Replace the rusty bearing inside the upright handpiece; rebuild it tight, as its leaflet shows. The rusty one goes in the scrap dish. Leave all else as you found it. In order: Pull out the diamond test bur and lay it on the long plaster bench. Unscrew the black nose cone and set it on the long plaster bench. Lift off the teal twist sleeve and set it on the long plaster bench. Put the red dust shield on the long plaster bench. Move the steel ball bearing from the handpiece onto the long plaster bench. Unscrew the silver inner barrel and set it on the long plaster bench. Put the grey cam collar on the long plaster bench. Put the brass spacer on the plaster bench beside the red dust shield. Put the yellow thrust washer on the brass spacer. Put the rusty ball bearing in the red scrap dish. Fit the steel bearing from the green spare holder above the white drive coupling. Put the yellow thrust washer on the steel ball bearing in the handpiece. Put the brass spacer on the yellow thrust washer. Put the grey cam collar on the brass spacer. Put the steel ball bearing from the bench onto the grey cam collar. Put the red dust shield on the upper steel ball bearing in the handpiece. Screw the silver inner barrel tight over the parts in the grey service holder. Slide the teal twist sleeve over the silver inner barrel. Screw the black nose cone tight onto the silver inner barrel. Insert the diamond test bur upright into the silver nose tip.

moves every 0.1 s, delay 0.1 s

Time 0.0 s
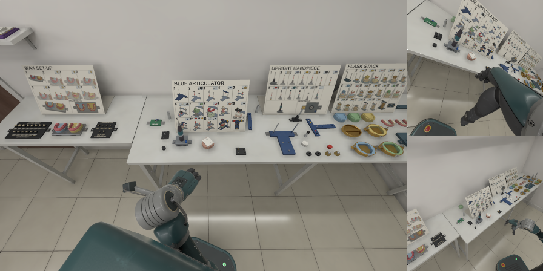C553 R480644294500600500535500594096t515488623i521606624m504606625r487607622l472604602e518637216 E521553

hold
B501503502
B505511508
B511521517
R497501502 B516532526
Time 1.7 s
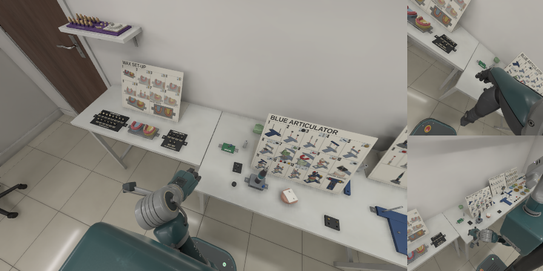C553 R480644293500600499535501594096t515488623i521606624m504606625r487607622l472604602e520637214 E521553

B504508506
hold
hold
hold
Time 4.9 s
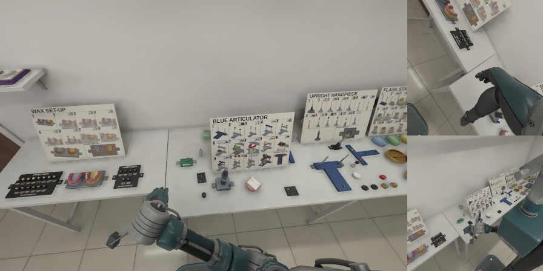C549 R463657294522598499451512586096t515488623i521606624m504606625r487607622l472604602e537640250 E494549

R532500540496483492500e533484545
R537497539494484492500e535480543
R542493536492486493500e538475540
R545488534491489495500e540471537
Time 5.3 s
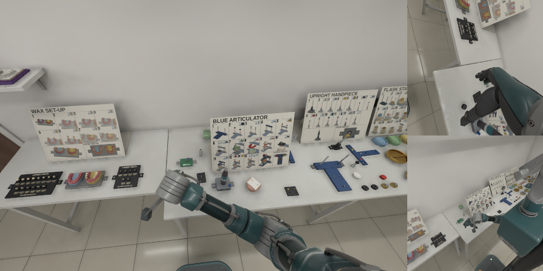C549 R480657313536593499431527568096t515488623i521606624m504606625r487607622l472604602e555630273 E494549

R546481533491490496500e540468534
R546473532491490498500e539464531
R545465530491491500500e539461526
R544458527492492502500e538458522
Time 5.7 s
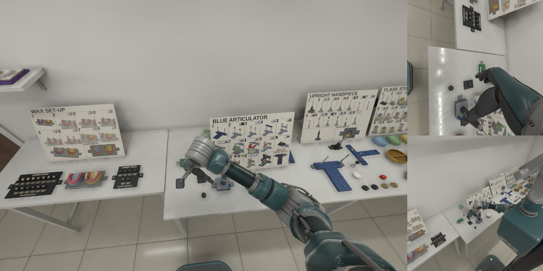C549 R500648327541591493424538552096t515488623i521606624m504606625r487607622l472604602e572615286 E494549

R542451522493492504500e537457517
R540446518495492506500e536457512
R537443514496493507500e534458507
R534441509497493508500e531459502
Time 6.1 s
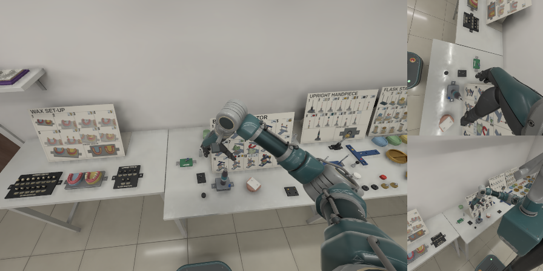C549 R516629336537592490416538540096t515488623i521606624m504606625r487607622l472604602e583601291 E494549

R530439504498493510500e529460498
R527440500499493510500e527463495
R524442497500493510500e524468492
R521444494501494510500e522469490
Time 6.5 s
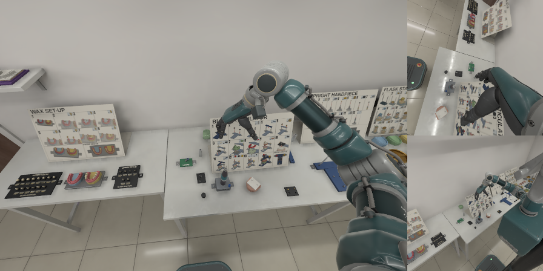C549 R530601339523597491407524529096t515488623i521606624m504606625r487607622l472604602e598580290 E494549

R519448491502494510500e520473488
R516453489503494509500e517479487
R513459489503495508500e514482488
R511465489502496507500e511484490
